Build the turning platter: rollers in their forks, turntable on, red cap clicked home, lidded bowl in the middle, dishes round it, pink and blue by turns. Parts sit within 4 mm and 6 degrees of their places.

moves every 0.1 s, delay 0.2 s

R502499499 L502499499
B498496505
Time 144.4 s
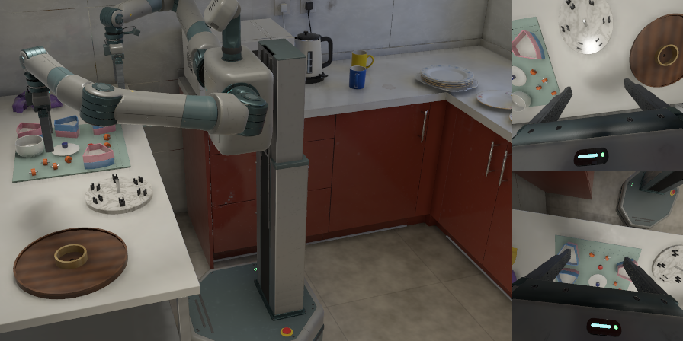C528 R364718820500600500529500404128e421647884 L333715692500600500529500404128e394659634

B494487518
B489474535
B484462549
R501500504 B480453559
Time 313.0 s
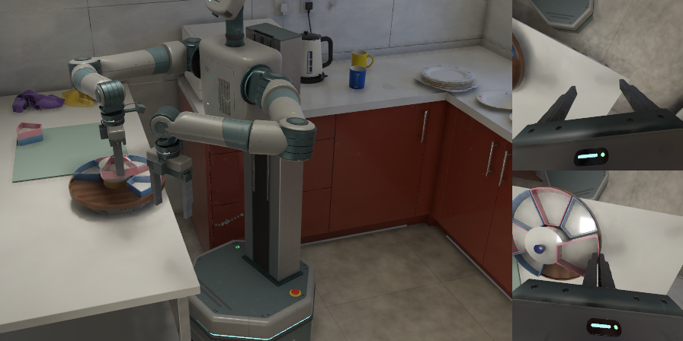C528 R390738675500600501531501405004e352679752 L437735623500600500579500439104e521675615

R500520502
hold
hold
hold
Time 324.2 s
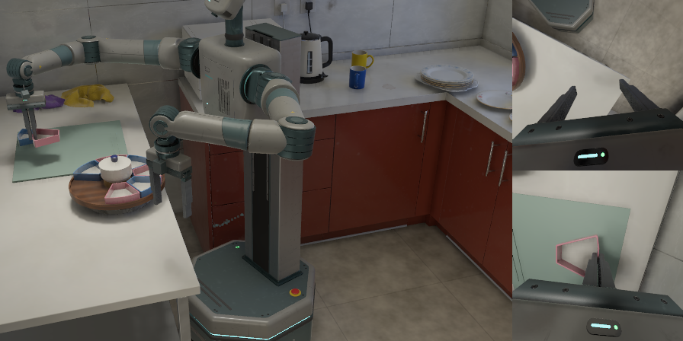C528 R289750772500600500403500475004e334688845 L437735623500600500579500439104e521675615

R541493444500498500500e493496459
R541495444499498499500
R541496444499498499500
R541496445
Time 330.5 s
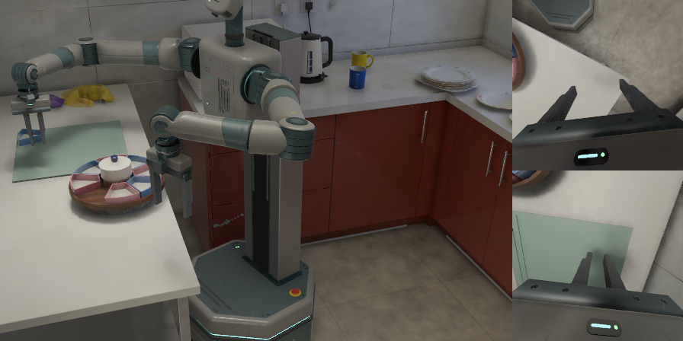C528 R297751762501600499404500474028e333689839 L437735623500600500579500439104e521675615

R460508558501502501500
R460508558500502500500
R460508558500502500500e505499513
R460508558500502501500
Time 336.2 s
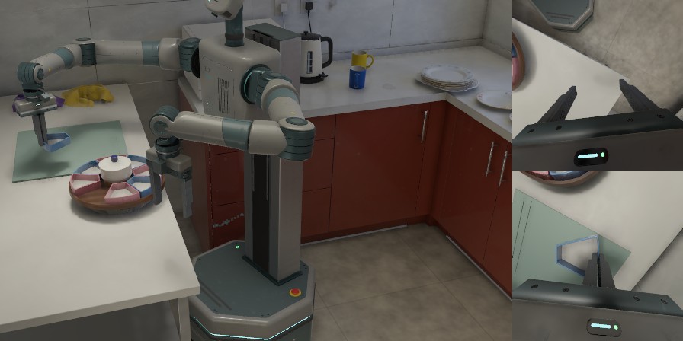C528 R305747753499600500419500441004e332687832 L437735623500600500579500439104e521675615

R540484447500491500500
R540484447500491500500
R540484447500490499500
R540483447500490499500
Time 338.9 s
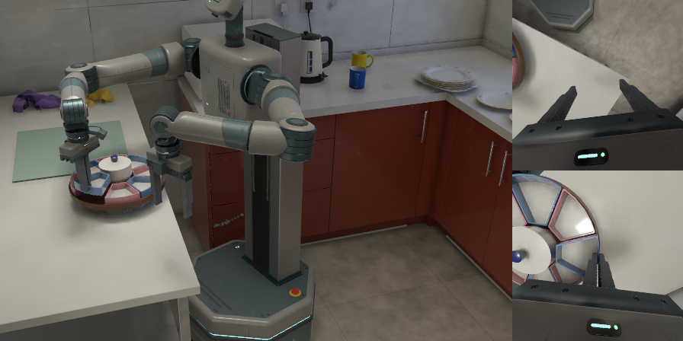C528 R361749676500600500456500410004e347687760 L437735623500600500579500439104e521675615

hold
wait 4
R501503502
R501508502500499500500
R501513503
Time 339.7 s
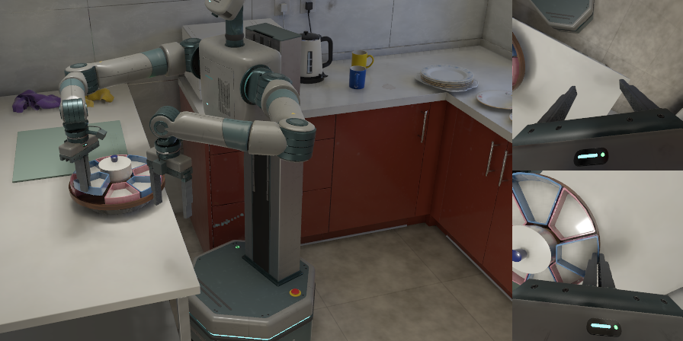C528 R361750677500600500456500410004e346688761 L437735623500600500579500439104e521675615

R501514503501499500500
R501514504
R502514504
R502512503
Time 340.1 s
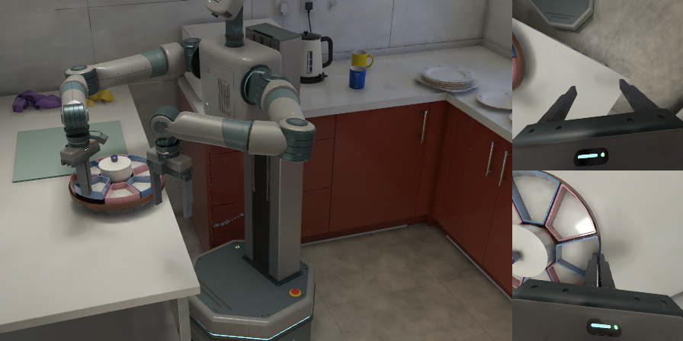C528 R361754677500600500457500410004e346690761 L437735623500600500579500439104e521675615

R501510503
hold
hold
hold
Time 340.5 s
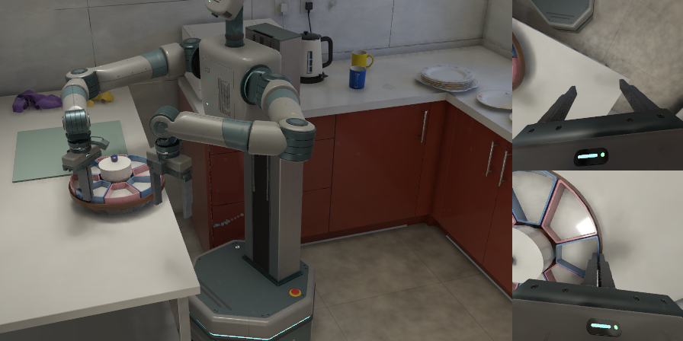C528 R362759678500600501457501410004e346692761 L437735623500600500579500439104e521675615

hold
R500499501499500500513
hold
hold
hold
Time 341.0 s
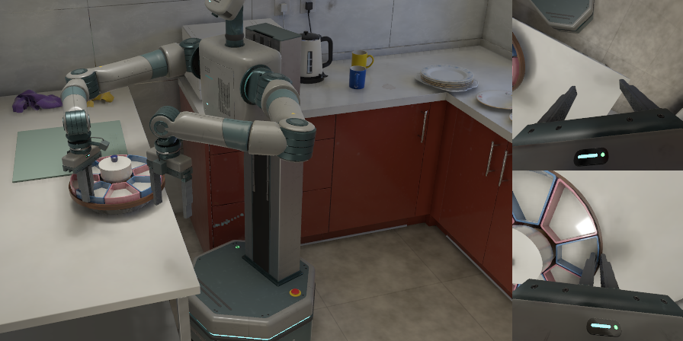C528 R362759678500600500457500410017e346693761 L437735623500600500579500439104e521675615

R501493502
R500481502
R495467502
R485454504
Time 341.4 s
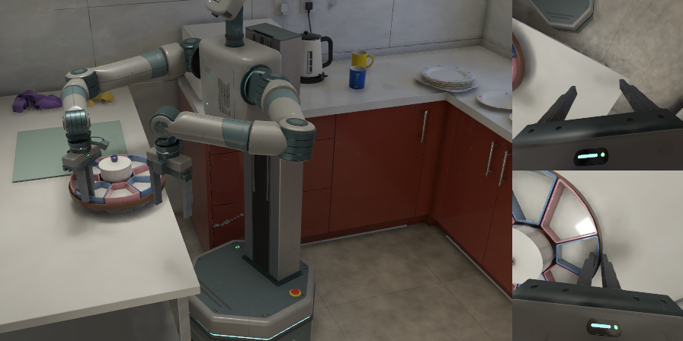C528 R362759678500600500457500410017e346693762 L437735623500600500579500439104e521675615

R475449507500500500540
R465448509500500500540
R461450510500500500540
R458451511500500500540
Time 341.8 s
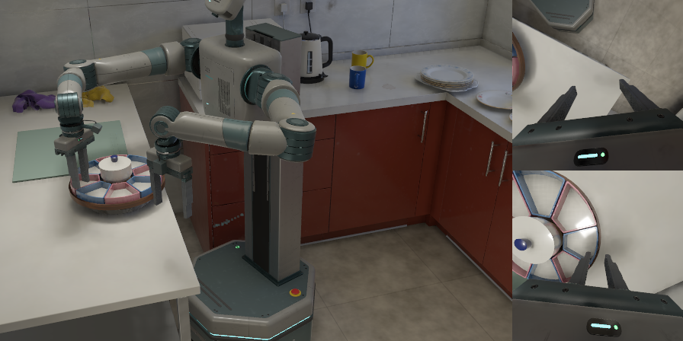C528 R357746678500600500457500410034e345685763 L437735623500600500579500439104e521675615

R460453510500500500540
R462456510500500500540
R468463509500500500540
R475472507500500501526
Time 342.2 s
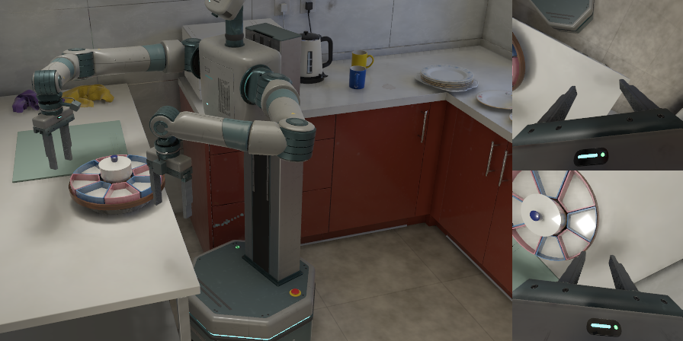C528 R342727682501600500457500410059e344675766 L437735623500600500579500439104e521675615

R484482505
R492490503
hold
hold
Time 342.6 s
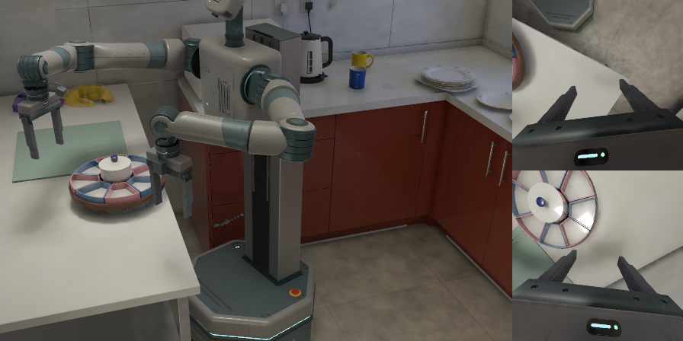C528 R334718683500600500457500410100e344669766 L437735623500600500579500439104e521675615

hold
hold
hold
hold
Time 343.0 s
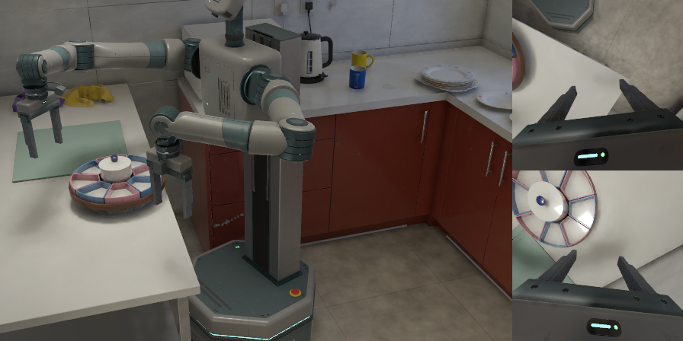C528 R333718683500600500457500410100e345669766 L437735623500600500579500439104e521675615

hold
hold
hold
hold
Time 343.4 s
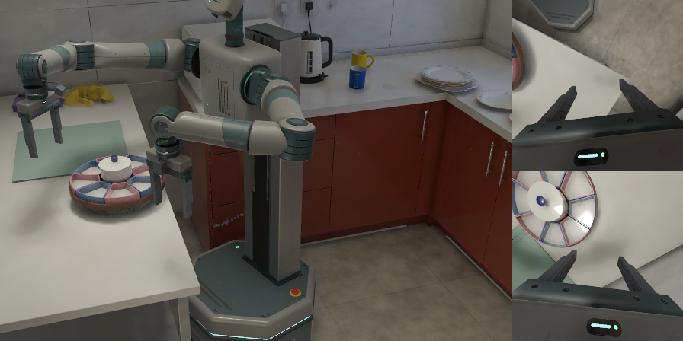C528 R333718683500600500457500410100e345669766 L437735623500600500579500439104e521675615

done
